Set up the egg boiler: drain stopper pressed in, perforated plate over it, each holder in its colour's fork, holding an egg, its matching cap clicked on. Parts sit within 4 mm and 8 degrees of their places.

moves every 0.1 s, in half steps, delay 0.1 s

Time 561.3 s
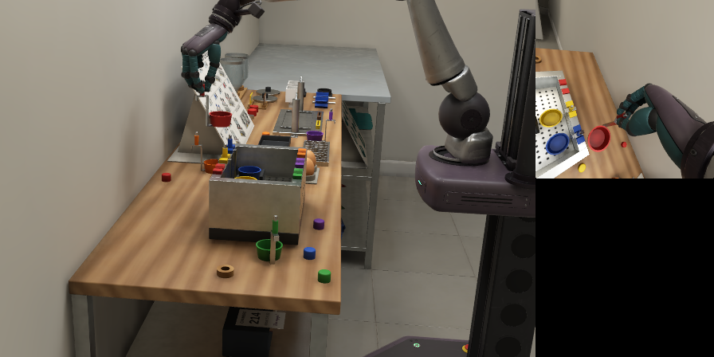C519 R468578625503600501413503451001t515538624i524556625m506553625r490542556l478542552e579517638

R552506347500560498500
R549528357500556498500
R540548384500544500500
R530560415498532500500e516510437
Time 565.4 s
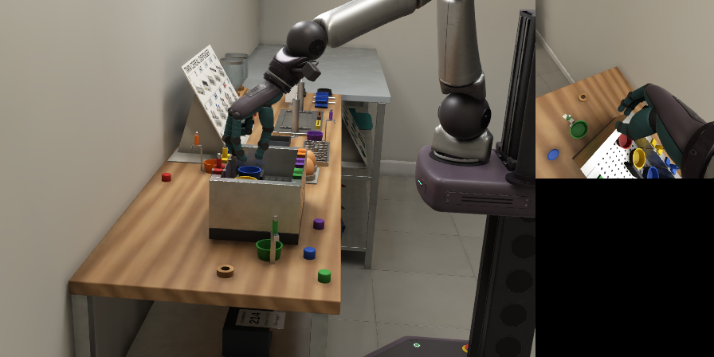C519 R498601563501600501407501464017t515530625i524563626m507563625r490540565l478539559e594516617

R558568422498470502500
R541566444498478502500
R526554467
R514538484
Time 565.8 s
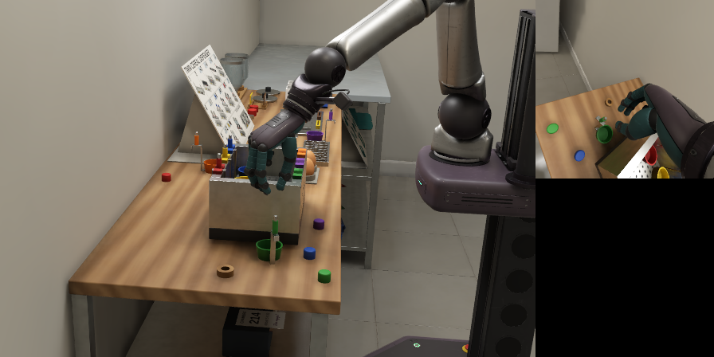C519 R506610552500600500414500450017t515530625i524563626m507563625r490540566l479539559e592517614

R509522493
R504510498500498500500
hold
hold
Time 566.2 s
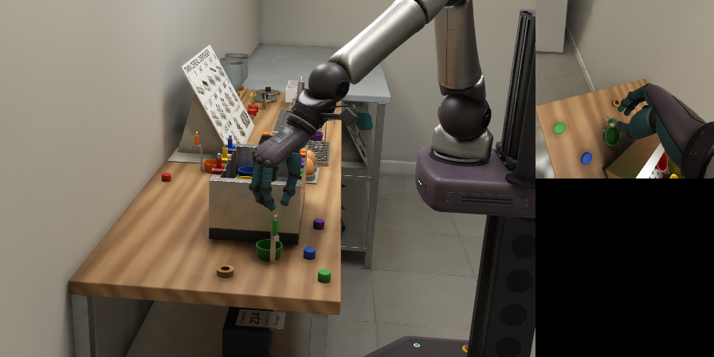C519 R508616549500600500415500447017t515530625i524563626m507563625r490540566l479539559e591519612

hold
hold
hold
R502498504
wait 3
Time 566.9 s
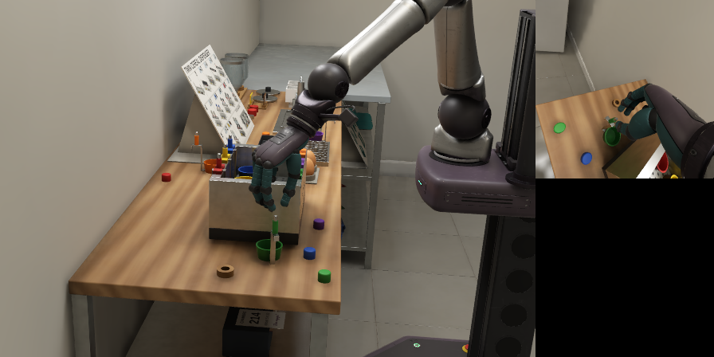C519 R508616549500600500415500447017t515530625i524563626m507563625r490540566l479539559e591519612

R502516502
R502534504
R502550504
R502552504
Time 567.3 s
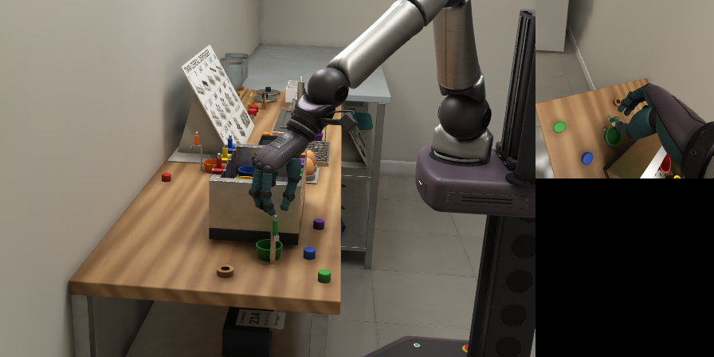C519 R508619550500600500415500447017t515530625i524563626m507563625r490540566l479539559e590519612

R502542502
R502530502
R502516502
hold
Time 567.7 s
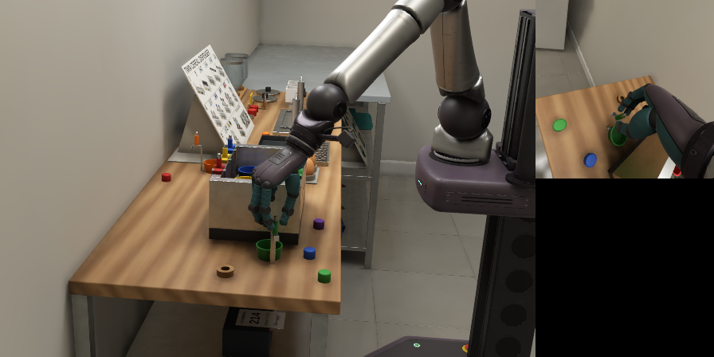C519 R508626550500600500415500447017t515530625i524563626m507563625r490540566l479539559e587522609

hold
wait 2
R502498500t500505500i500494500m500496501
hold
Rt500505500i500494500m500495500
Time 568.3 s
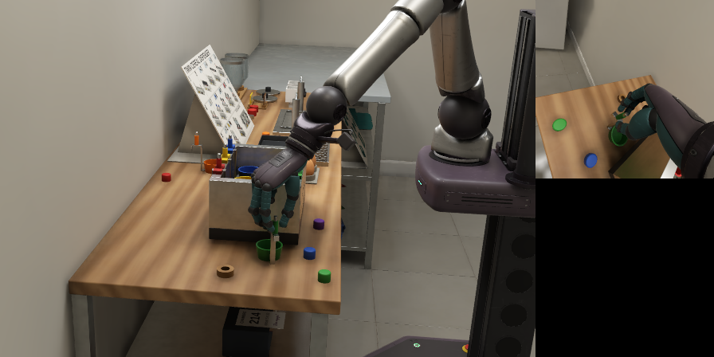C519 R508626550500600500415500447015t515531625i524562626m507562625r490540566l479539559e587522609

Rt500505500i500494500m500494500
Rt500505500i500494500m500494500
Rt499500500i499498500m500494500
Rt500504499i499496499m500498499
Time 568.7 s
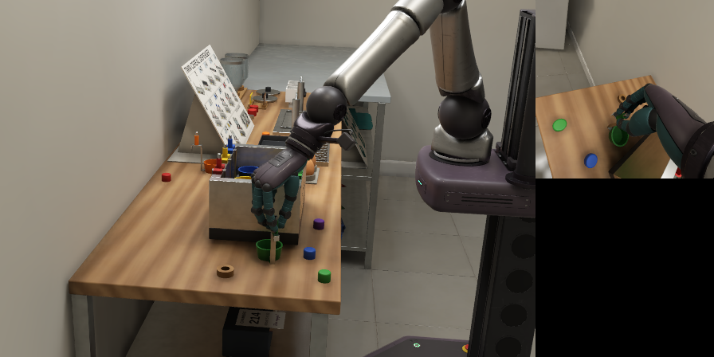C519 R508626550500600500415500447004t515536625i525555627m507555626r490540566l479539559e587522609

Rt501509497i498495498m499498498r500500499l500500499
Rt501511497m499498498r500500497l500500497
Rt501510497
R502490502i499495498m500497498r500500497
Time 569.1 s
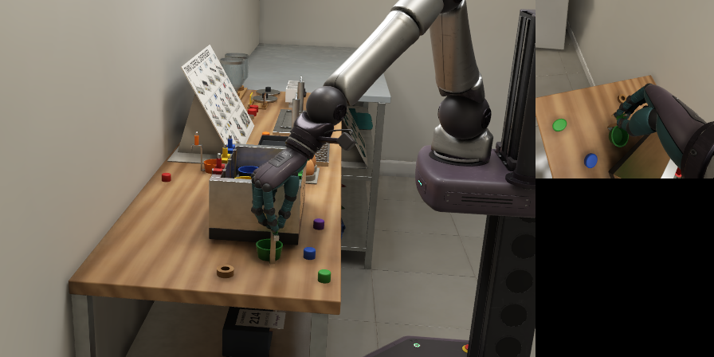C519 R508626550500600500415500447002t515537625i524555626m506555626r490540564l479540557e587522609

R502476502i499494498m500496498r500500497l501501498
R502450502l501501498
R502422504r500500497l501501498
R503390508500494500500t502509497l500500498
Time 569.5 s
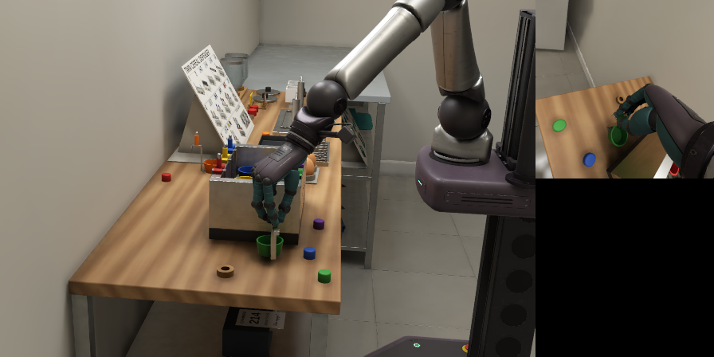C519 R508622550500600500415500447002t515538625i524554626m506555625r490540561l479540555e588521610

R506364515500488500500t502510497r500501497l500500498
R509348527500476500500l500500498
R513342540502464500500r500501498l500501498e532464584
R516350554502452500500r500501499e528470584
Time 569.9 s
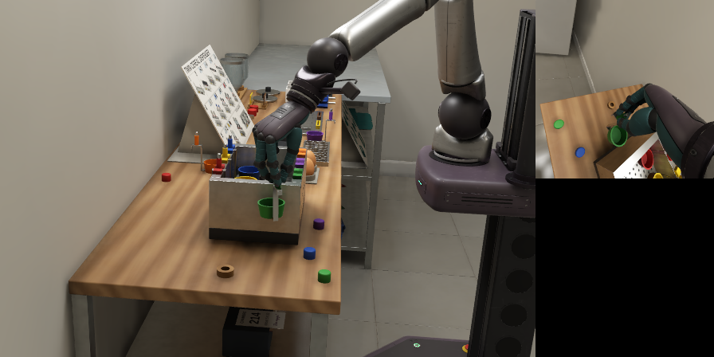C519 R508601552500600500420500440001t515538624i524554626m506555625r490541558l479541552e593515619

R520366565502440502500t501511496i498493497m500495497
R522392571502434502500r499501499
R523416575502428502500r499501499
R523440575502428502500
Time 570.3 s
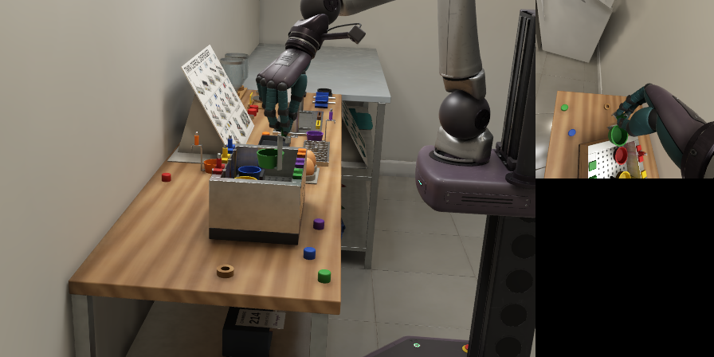C519 R511581562498600502443500418001t515538624i524554626m506554625r490542556l478542551e597511632

R523460577500428502500
R523478577500428504500
R523496577500428504500
R523514575500430504500
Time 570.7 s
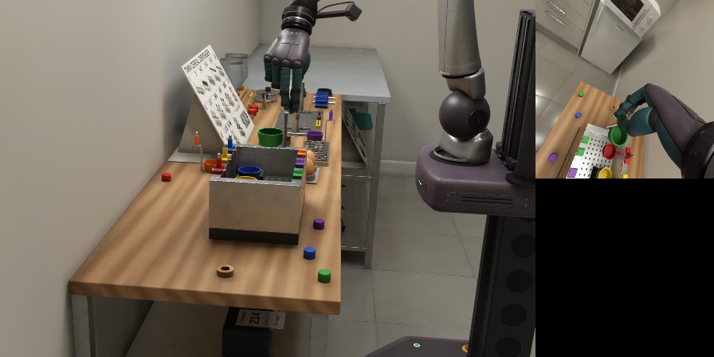C519 R514574575496600501479500402001t515538624i524554626m506554625r490542556l478542551e598510639

R521534573500434502500
R519550563500442502500
R514566550500454500500
R510566535500468500500
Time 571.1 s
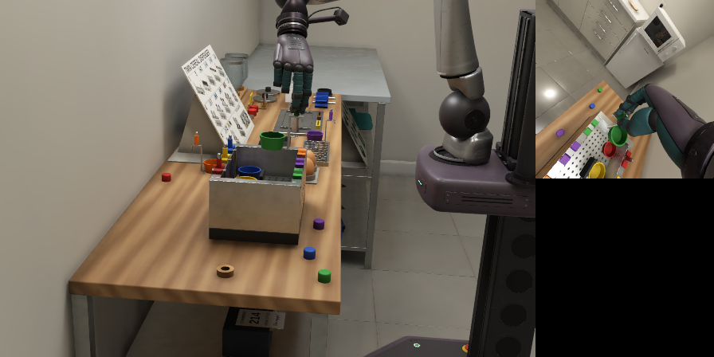C519 R517581586494600499518500402001t515538624i524554626m506554625r490542556l478542551e593511642

R508556521
R505536511
R503518504
hold
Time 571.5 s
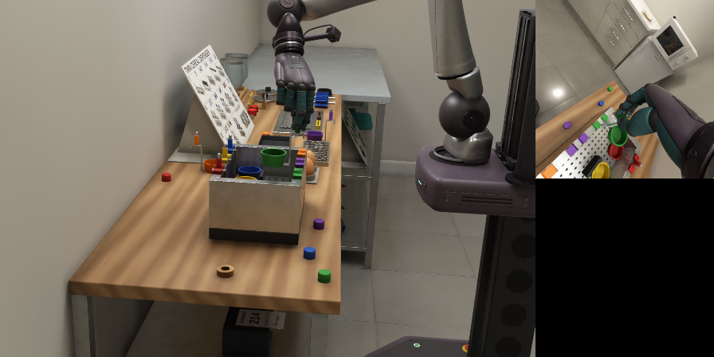C519 R518589589494600498525500403001t515538624i524554626m506554625r490542556l478542551e590512642

hold
hold
hold
R502518500498504498500
R502538500498506496500
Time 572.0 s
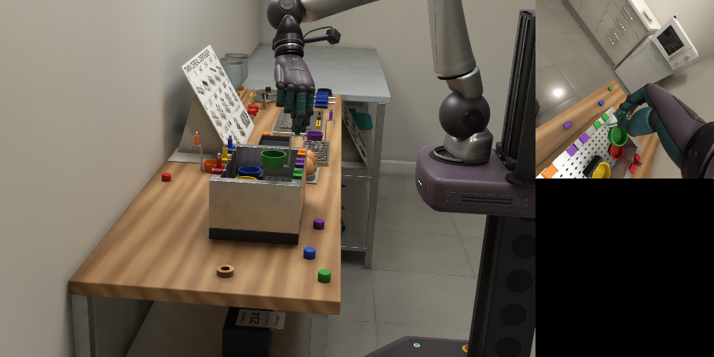C519 R518590589494600498525500403001t515538624i524554626m506554625r490542556l478542551e590512642

R502560500498506496500
R504570500498504498500
R508570501
R510562501e483508492
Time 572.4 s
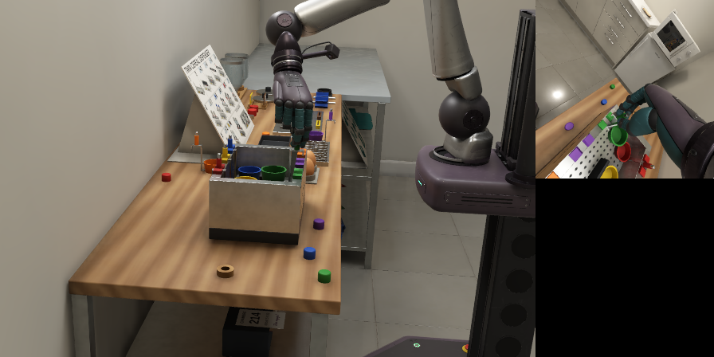C519 R518599588496600498522499403001t515538624i524554626m506554625r490542556l478542551e587513642

R508550501
R506540501
R504532502
R504524502
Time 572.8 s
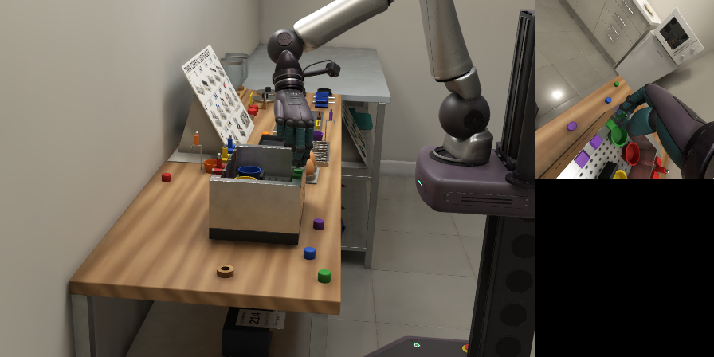C519 R519608588496600498522498402001t515538624i524554626m506554625r490542556l478542551e584514641

R502514502
R502506500
hold
hold
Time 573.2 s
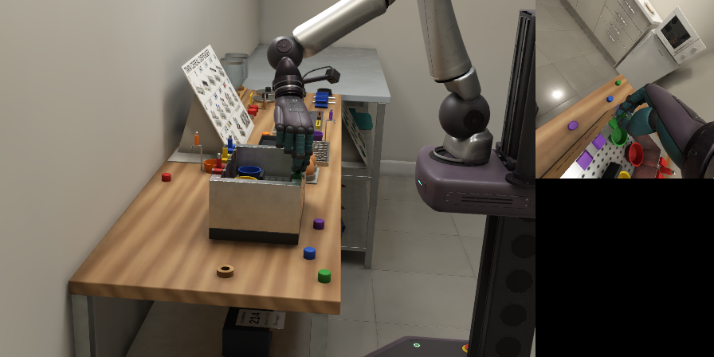C519 R519610588496600498522498402001t515538624i524554626m506554625r490542556l478542551e583515641

hold
R502500502t501509497i499495498m500496498
R502502502t500503499i500498499m500499499
Rt500499500i500501500m500501500
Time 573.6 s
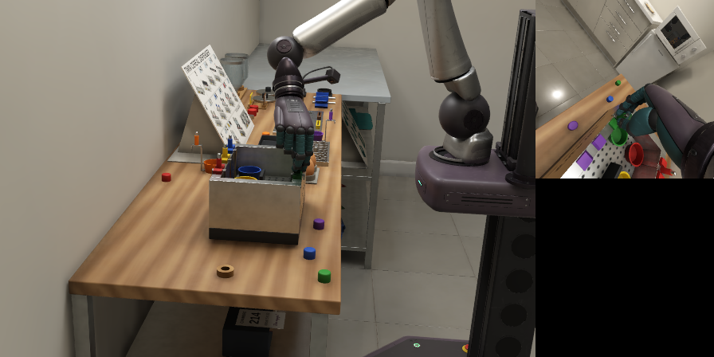C519 R519610588496600498522498402001t515538624i525554626m507555625r490542556l478542551e583515641

R502496502t500497500i500503500m500503500
R502478502t500495500i500505500m500505500
R501456506500502500500t500493500i500509500m500508500r500500503l500499501
R495436528500512500500t501496500i499507500m500506500r500499504l501498505
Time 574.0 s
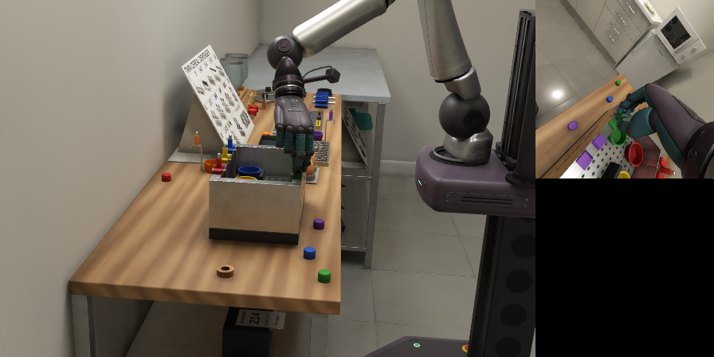C519 R519608588496600498522498402012t514532624i525560626m507560625r490542557l478541551e584514641

R485426555500524500500i499503500m500503500r500500505l500499504
R474430596500542500500r500500504l500499503
R465440629500556498500m500499500r500500503l500500502
R464454653500566498500
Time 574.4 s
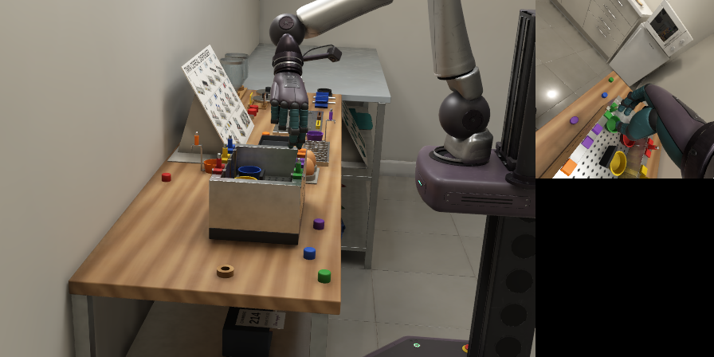C519 R515597601496600498503499400017t515530624i524563626m507563625r490542562l478540556e592511644

R464466663500572498500r500500502l501500502
R468476667500574500500r500500502
R474484670500576500500l500500502
R479490673500578500500r500499501l500500502
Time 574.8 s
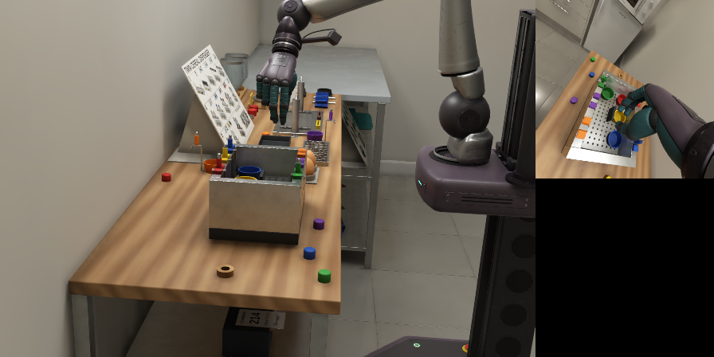C519 R509592627497600500463498407017t515530624i524563626m507563625r490542565l478540558e599509647

R485494673500580500500r500499501
R493500674502580498500
R499502673502582498500r500499501
R507506674500582498500
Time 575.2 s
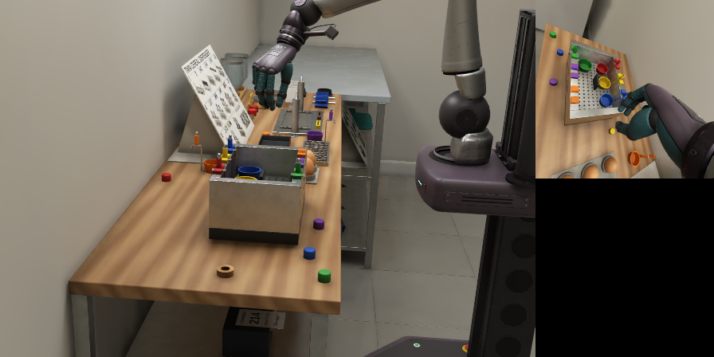C519 R506592651497600501430499428017t515530624i524563626m507563625r490541565l478539560e602509649

R514508673500582500500
R522510672500582500500
R528512671500584500500
R536516669500584500500
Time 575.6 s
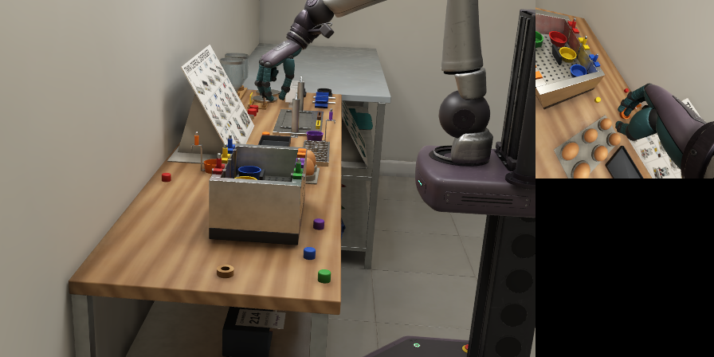C519 R509594683499600501404499473017t515530624i524563626m507563625r490540566l478539560e604508650

R542518668500584500500
R551520665502584498500
R557520662502584498500e473504507
R566522659502582500500e465506508
